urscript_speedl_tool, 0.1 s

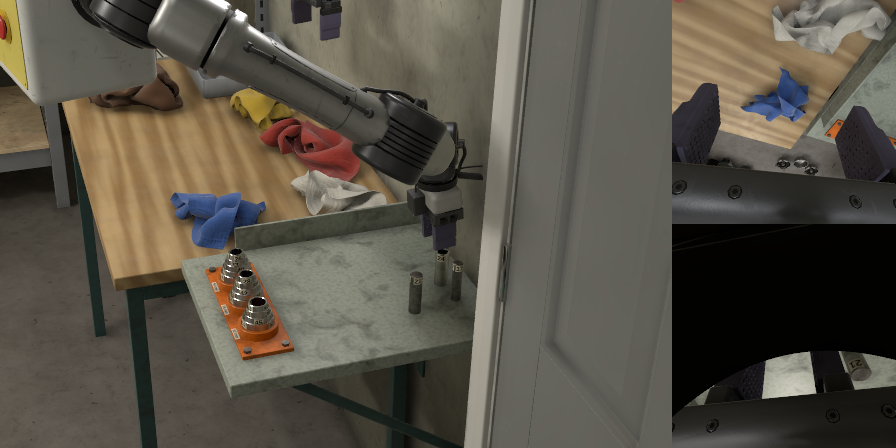R 181 957 1632, 9 100 4, 33 1 -94, 36. L -33 728 2023, 0 100 0, 51 0 -86, 94. Camera 1057, 0 50 87, 100 -1 0

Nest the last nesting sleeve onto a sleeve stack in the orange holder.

speedl(in_tool([-0.003, 0.001, 0.021, 0.00, 0.00, 0.00]), a=5) # right
rq_move(158) # right
speedl(in_tool([0.000, 0.000, 0.000, 0.00, 0.00, 0.00]), a=5) # left
rq_move(0) # left
